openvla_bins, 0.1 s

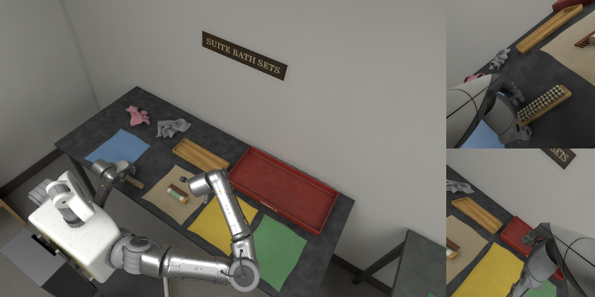R -49 186 1277, -6 64 77, 53 -63 57, 104, tips 9 -10 133, 25 112 135, 7 113 135, -11 113 131. L -541 159 1661, -4 61 79, -51 66 -54, 52, tips 13 -17 134, 26 -85 135, 7 -85 135, -11 -43 71. Base. Camera 1433, 6 -64 -77

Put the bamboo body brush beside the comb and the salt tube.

128 128 128 128 128 128 255 128 128 128 128 128 128 128 128 128 128 128 128 128 129 129 128 128 128 127 128 128 128 128 128 128 128 128 128 128 128 128 128 128 128
